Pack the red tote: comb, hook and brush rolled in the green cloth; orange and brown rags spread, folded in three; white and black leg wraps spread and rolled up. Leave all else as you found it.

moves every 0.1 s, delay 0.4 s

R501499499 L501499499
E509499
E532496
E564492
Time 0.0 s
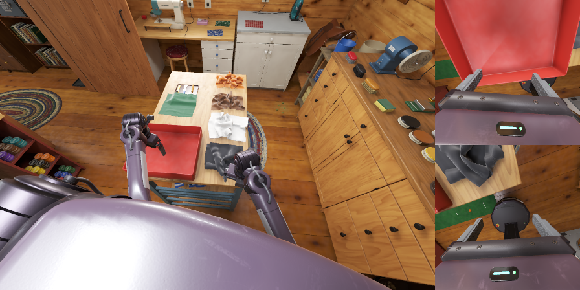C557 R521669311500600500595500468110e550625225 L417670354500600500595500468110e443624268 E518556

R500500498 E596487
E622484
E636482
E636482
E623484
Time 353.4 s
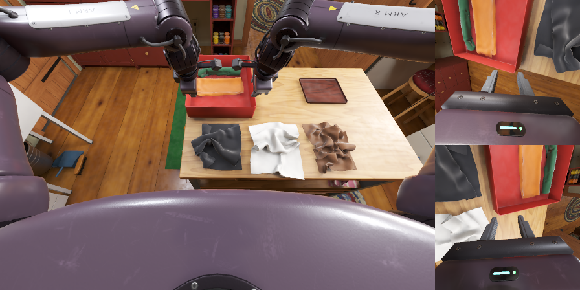C563 R533609368499591542499458591045e597531302 L476609367499591543501543409043e414532309 E500563

R501482501e494479503 L501481501e492481497
R502483501e494479503 L501482501e492481497
R502483501e494479503 L502483501e492481497
R501483501e494479504 L502482501e492481497
R501481502e494478504 L501481502e492479496
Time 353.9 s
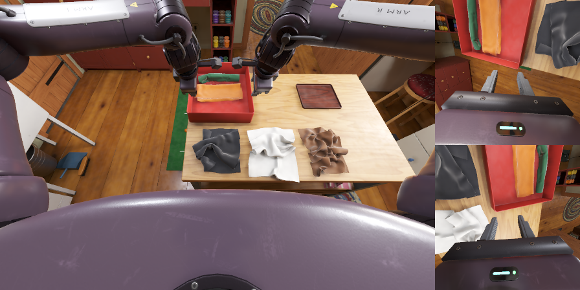C563 R533608368499591542499458591045e597531302 L476608367499591542501542409043e414532309 E500563

R501480502e494477503 L501480502e492479496
R501482501e494478503 L501482501e492481496
R501484501e494480503 L502483501e492482497
R502483501e494480504 L502483502e492482497
R502481501e494478503 L501481502e492480496
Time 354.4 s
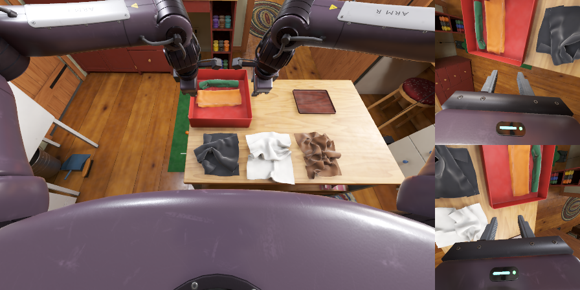C563 R533608368499591542499458591045e597531302 L476609367499591542501542409043e414532309 E500563

R501483501e494479503 L501482502e491481496
R501483501e494480504 L501483501e491482496
R501482501e494478504 L501482501e492480496
R502481502e494477503 L502481501e492480496
R501482502e494479503 L502481502e492481496
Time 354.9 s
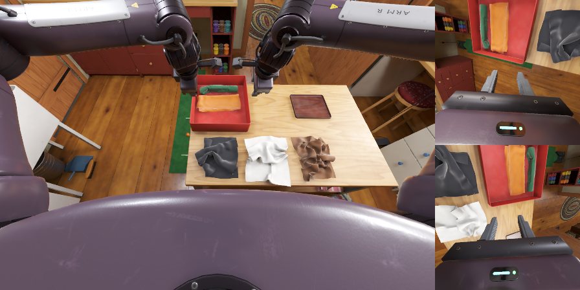C563 R533608368499591542499458591045e597531302 L476609367499591542501542409043e414532309 E500563

R501485501e494481504 L502484502e491483496
R502489501e494482505 L501489502e491484497
R502494501e494488504 L501495502e491490497
hold
hold
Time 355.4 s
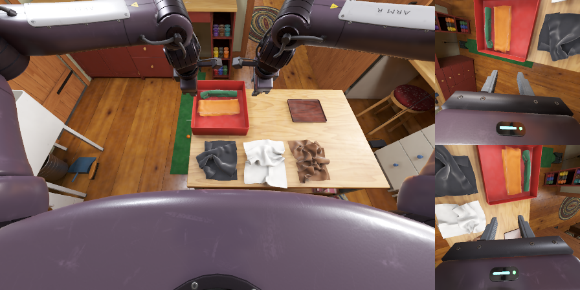C563 R533609368499591542499458591045e597531302 L476609367499591542501542409043e414532310 E500563

hold
L502500501
hold
hold
B500496500
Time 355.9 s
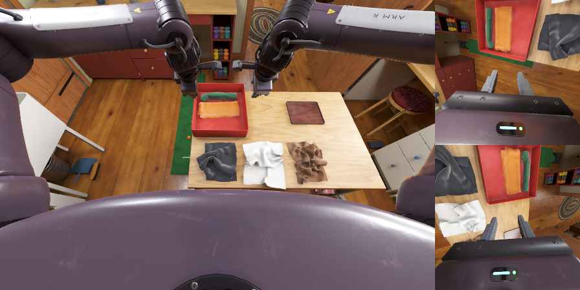C563 R534610368499591542499458591045e597532302 L476611367499591542501542409043e414533310 E500563

R501502502 L501501502 B500489500
B499482500
B499476500
B499470501
B499464501
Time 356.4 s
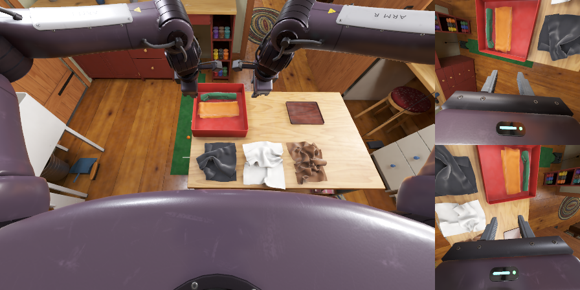C563 R534610368500591542499458591045e599532302 L477611367499591542501542409043e416533310 E500563

B499459501
B498454501
B498450501
R502501501 B498446501
B498443501
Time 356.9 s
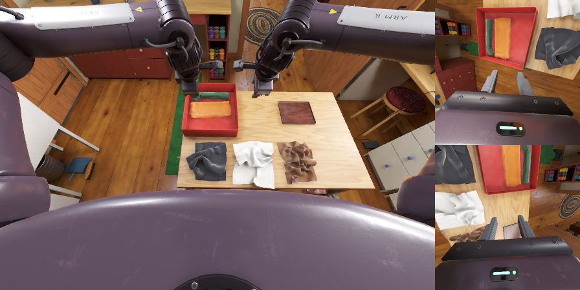C563 R534610368499591542499458591045e598532302 L477610367499591543501543409043e415533310 E500563

B498441501
B498439500
B498437501
B498436501
B498436499
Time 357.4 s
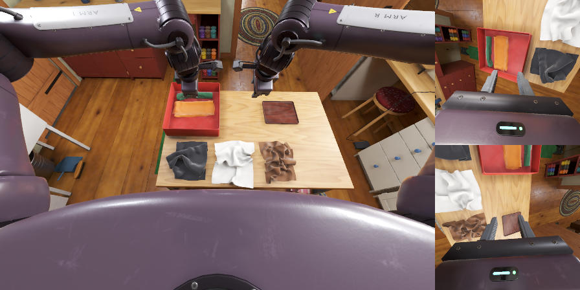C563 R534610368499591542499458591045e598532302 L477610367499591542501542409043e415533310 E500563

B499437499
B499439502
B499442502
B498446502
L499500498500500499500 B498449501
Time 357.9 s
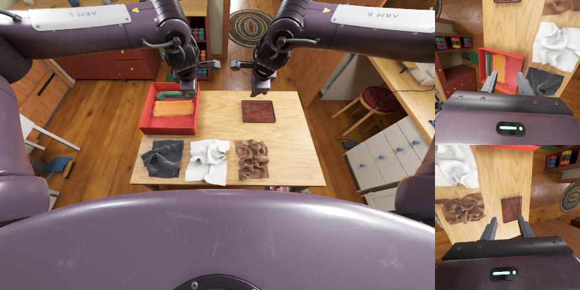C562 R531610371499590543499457590045e590533309 L473610371499590543500543410043e409534315 E500563

L500498497 B498453501
B498457501
B498462501
B499468500
B499474500
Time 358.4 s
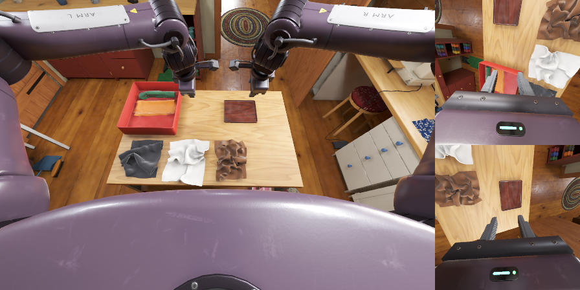C563 R531611370499591542499458591045e591533307 L473611370499591542501542409043e409534312 E500563

B500480501
B500486501
B500493500
hold
hold
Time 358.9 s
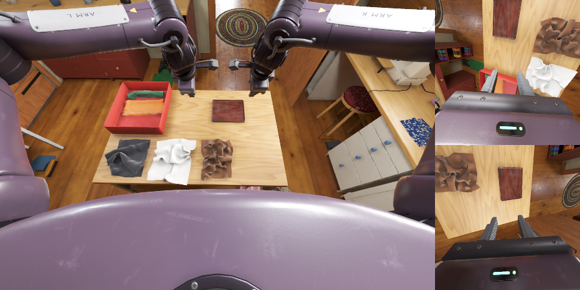C563 R530611371499591542499458591045e590533307 L473611370499591542501542409043e409534312 E500563

hold
hold
hold
hold
hold
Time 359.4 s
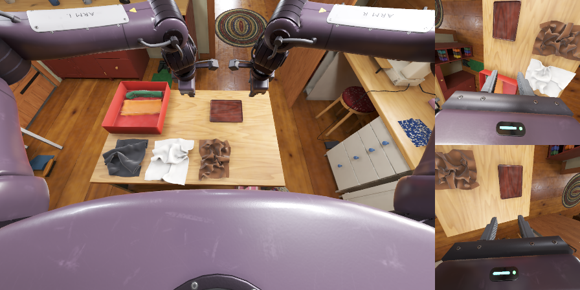C563 R531611371499591542499458591045e592533307 L474611370500591542501542409043e411534313 E500563

hold
hold
R498506499 L499506499
R498511496499500500500 L500511496499500500500
R497516493498500500500 L500516492498500500500
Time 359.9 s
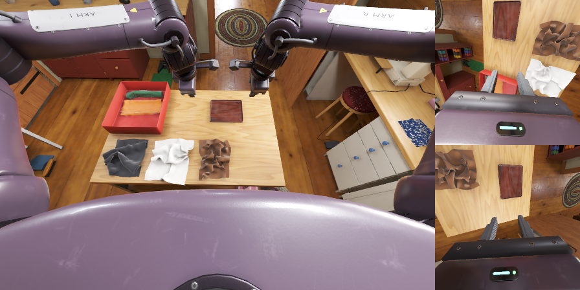C563 R531611371499591542499458591045e591533307 L474611370499591542501542409043e410534313 E500563

R496519490497500500500 L500520489497500500500
R494525486497500500500 L500525485496500500500
R493529484496500500500 L500529482496500500500
R493532482496500500500 L500532480496500500500
R493534480496500500500 L500534479496501500500
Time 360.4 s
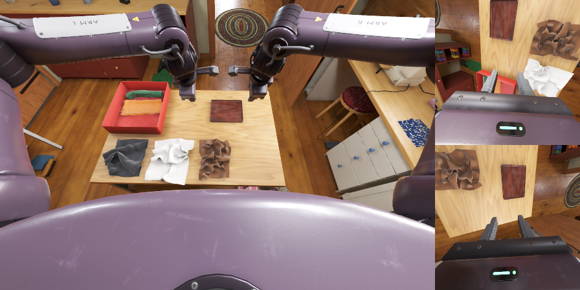C563 R530616367499592540499460592045e591535308 L473616366499592540501540408043e409537313 E500563

R493535479495501500500e497509503 L500535478495501500500e496510499
R492535479495500500500 L500536478495500500500e497509499
R492535479495500500500 L500536478495500499500
R493536479495500500500 L500535478495500499500
R492535479495500500500 L500535477495500500500
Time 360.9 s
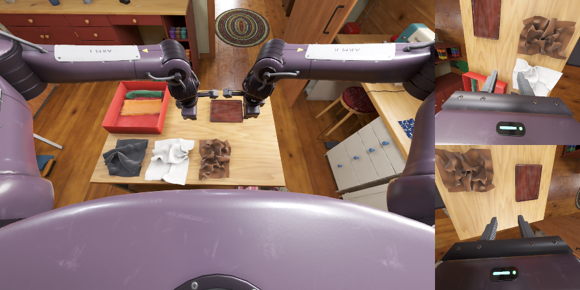C563 R526633356500594533499467594045e589542310 L473633354499594533500533406043e408544313 E500563

R492535479495500500500 L500535478496500500500
R493535479496500500500 L500535478496500500500
R493535479496501500500 L500535478495500500503
R493535479495501500500e491515502 L500535478495501500500e501514499
R493535479495500500500 L500535477495501500500
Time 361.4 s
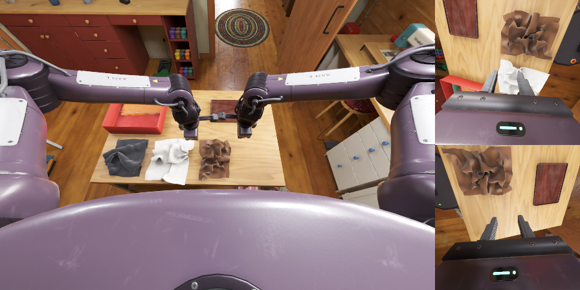C563 R522652343500597524499476597045e585552313 L473652341500597525500525403043e408554313 E500563

R493534480496500500500 L500534477495500500500
R492535479495500500500 L500535478496500500500
R493535479495500500500 L500535478496500500500
R493535479496500500500 L500534477495500500500
R493533480496500500500e490518498 L500533479495500500500e503516497
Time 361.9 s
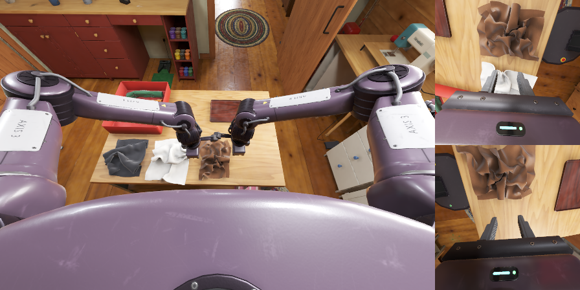C563 R518671331500599516500484599045e580563314 L473671328500599516500516401046e410564313 E500563

R494530482496500500500e490516498 L500531481496500500500e504514497
R495525485497500500500e493514497 L500526484497500500500
R496521488497500500500 L500521487497500500500
R497517491 L500516490
R498513494499500500500 L500512494
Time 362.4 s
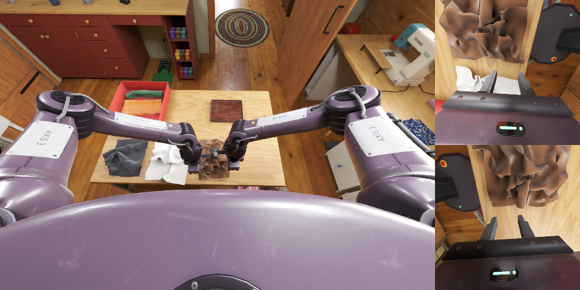C563 R514688319500600508500492600045e573574313 L473688315500600508500508400046e414574311 E500563

R499507497499500500500 L501507497499500500500
R500503500
L500502502
hold
hold
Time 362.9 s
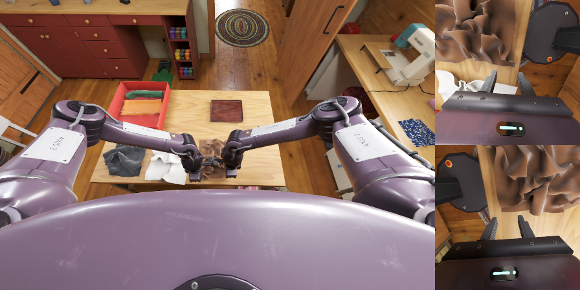C563 R512695314500600504500496600045e570579312 L473695310500600504500504400046e415579310 E500563

hold
L500502501
R499502502
hold
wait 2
R501509500 L500508501
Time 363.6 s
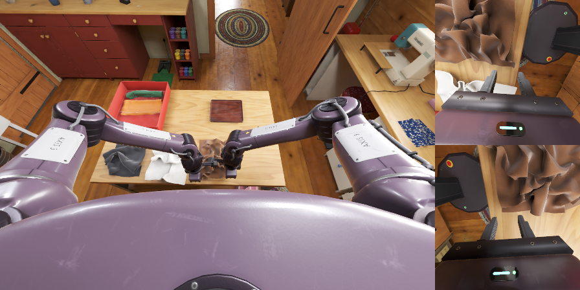C563 R512695315500600504500496600045e570579312 L473695310500600504500504400046e415579310 E500563

R502515500 L501515501
R502518501 L502517500
R501518501 L502517501
R501517501 L502517500
R501516501 L502516500
R501513501 L501513501
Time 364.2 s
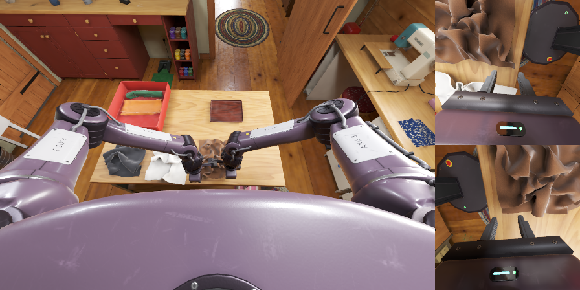C563 R513700314500600504500496600045e568582311 L473700310500600504500504400046e417582309 E500563

R501511501 L500511501
R500510501 L500509501
R500509501e498501500 L500509501e501501500
R500509501 L500509501
R500509502 L500509502
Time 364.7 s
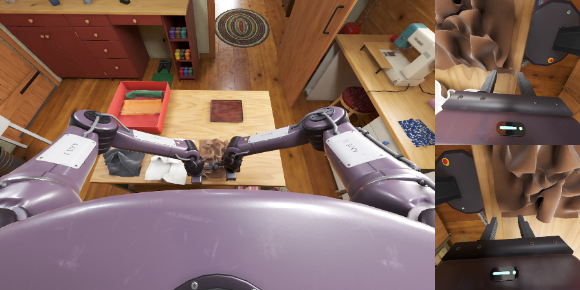C563 R513706314500600504500496600045e566586309 L474706310500600504500504400046e420586308 E500563

hold
L500503501
R504504501 L498503501
R508504501e513501496 L495503501e489501495
R512504501e517502495 L492503501e486502493
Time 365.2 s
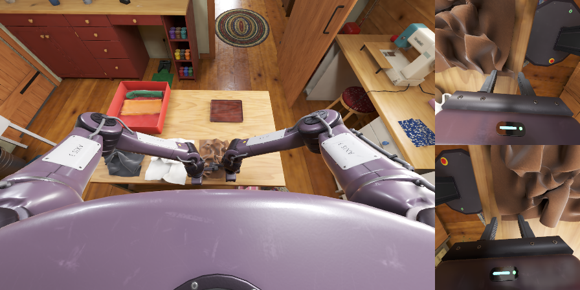C563 R513710314500600504500496600045e565588309 L474710310500600504500504400046e422587308 E500563

R513504501e516501496 L492503501e486502494
R514504502e515499497 L493503501
R514504502 L492503502
R513504502 L492503502
R513504501 L492503502
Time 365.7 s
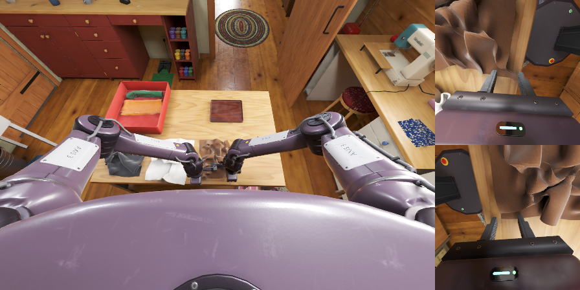C563 R516710314499600504501496600045e569589308 L472710310500600504500504400046e418589306 E500563

R514504501 L492503502
R512504502 L493503502
R509504502 L495503501
hold
L499503501500501500500
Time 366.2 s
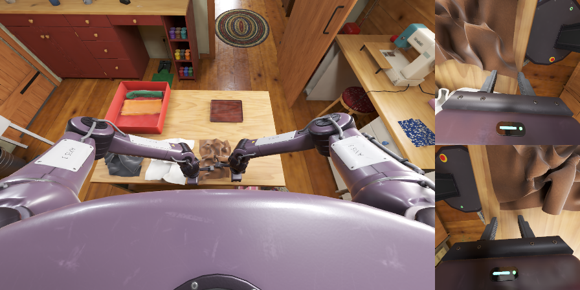C563 R521710314499600504501496600045e573588307 L468710310500600504500504400046e415588306 E500563

hold
hold
R504500502 L500500502
R504496502 L500497502
R500494502 L501495501
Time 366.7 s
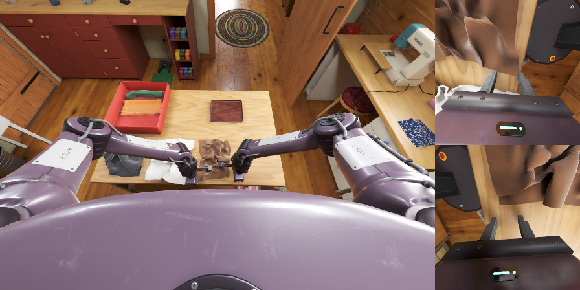C563 R523710314499600504501496600045e574587307 L467710310501600504500504400046e415587305 E500563

R498494501 L501496501
R493496501499500500500 L503498501
R487499501498500500500 L505499500
R483501501498500500500 L506500499499500500500
R483502501498500500500 L506501499
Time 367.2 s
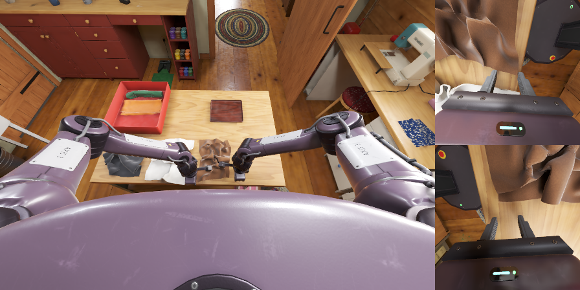C563 R523708314500600504500496600045e576586307 L466708310500600504499504400046e413586305 E500563

R483501501498500500500 L505501499499500500500
R485501501498500500500e489500503 L505502499499500500500
R490504501 L504504500
R497508502 L501506501
R500509501 L500507501
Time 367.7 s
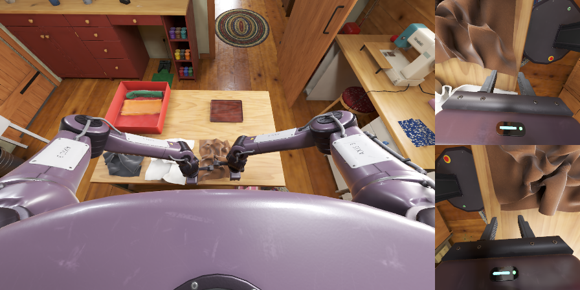C563 R516706314500600501500499600045e570587308 L469707309500600503499503400046e415587306 E500563

R501509501 L501508501
R500509502 L501508501
R500508501 L500507501
R500505501
R501504501 L500503502
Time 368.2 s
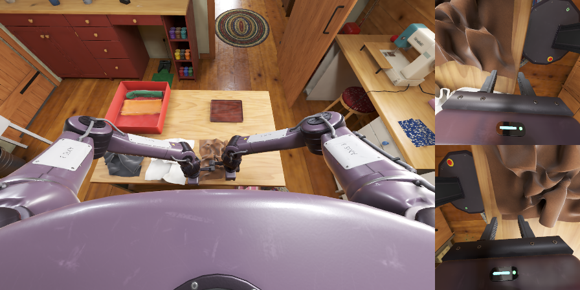C563 R513708314500600500500500600045e566589308 L470709309500600503499503400046e416588305 E500563

R504504501
R508504501
R510504501
R511504501
R512504501
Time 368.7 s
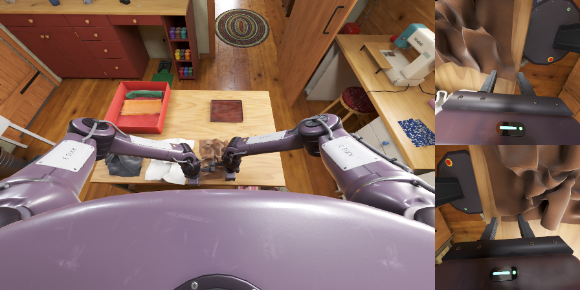C563 R513710314500600500500500600045e566590308 L470710309500600503499503400046e417589305 E500563

R511504501
R511504501
R511504501
R511504501
R511504501
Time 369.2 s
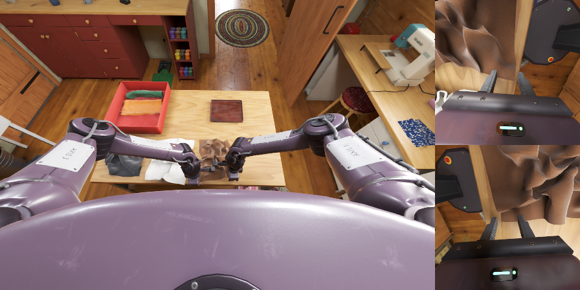C563 R517710314499600501500499600045e570589307 L470710309501600503499503400046e417589305 E500563

hold
hold
R502504501 L500503501
hold
R502504501499501499497 L500503501499500500496
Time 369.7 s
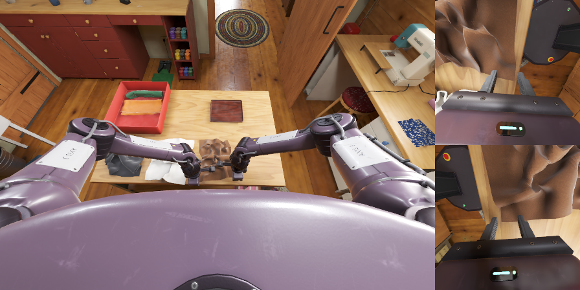C563 R522710314499600501500499600045e573588307 L470710309500600503499503400046e417589306 E500563

R501504502500501499500 L500503502
R500504503501500500493 L500503503500500500493
R500504503501500500500 L500503504
R500504503500500500493 L500503504
L500503503499500500493
R501504502500500499494
R501504503 L500503502499500500493
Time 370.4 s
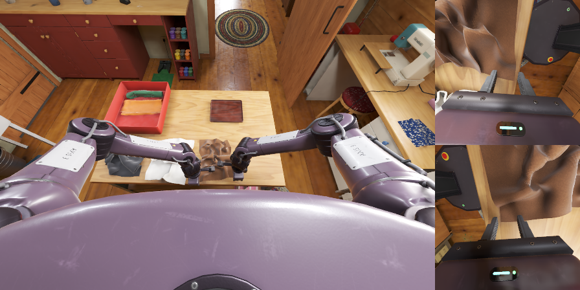C563 R522710315500600502501498600038e573588307 L470710309501600503500503400042e416589306 E500563

R501504503499500500495 L500503503
L501503503500500500494
R501504503499500500495 L501503504
L500503503500500500496
R500504503500500499495 L500503504500500500493
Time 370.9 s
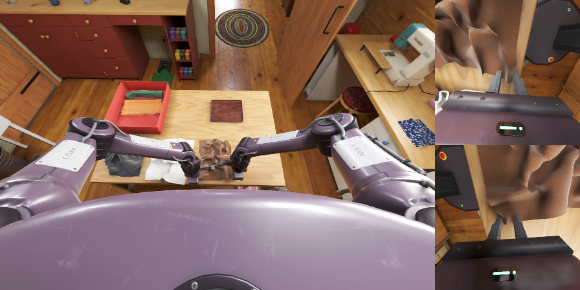C563 R522710316500600503501497600020e573588307 L470710310501600502500502400025e417589306 E500563

R500504504 L500503503499500501494
R500504503500500500497 L500503503499500501496
R501504503 L500504503500500500497
R501504503499500500497 L500504504
R501504504 L500503504500500500497
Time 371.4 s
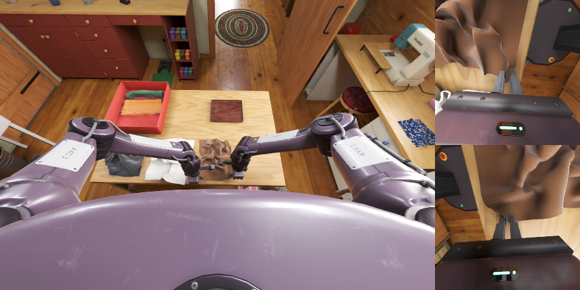C563 R522710317500600502501498600009e572588307 L470710311501600503500503400008e417589306 E500563

hold
R501504504 L501504503
L501504503500500500504
R500504503500500500504
hold
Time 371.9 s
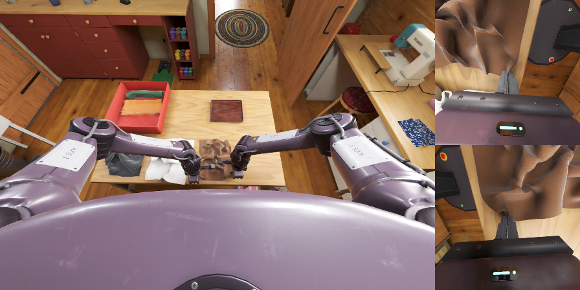C563 R522710318500600502501498600002e572588307 L470710312501600502500502400002e417589306 E500563

hold
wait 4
R503495502e508491503 L501495503e495493503
R505487501 L501486505
R505483500 L501482506
R505482500 L502482505
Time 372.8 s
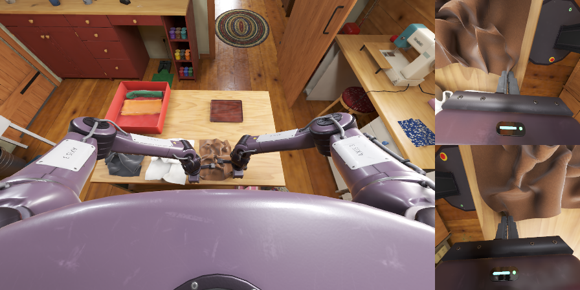C563 R522710318500600502501498600002e572588307 L470710313501600502500502400003e417589306 E500563

R505482499 L502482504
R505482500 L501482505
R505482501 L501483505
R504483501 L501484506
R503488502 L501488505
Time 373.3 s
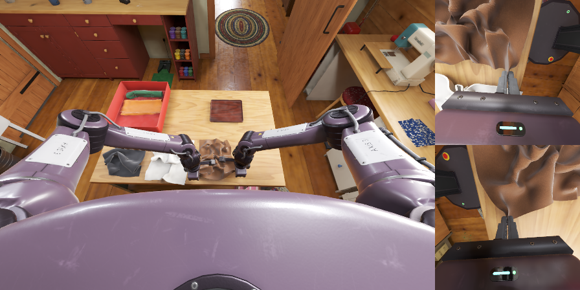C563 R525700317500600502501498600002e579581308 L471700314501600503500503400003e414583308 E500563

R502493503501500500500 L501492504
R502492504 L500492504501500500500e495491501
R501488505502500500500 L500488506502500500500
R501484507502500499500 L500484508502500500500
R501481508502500499500e509486501 L501481508502500500500
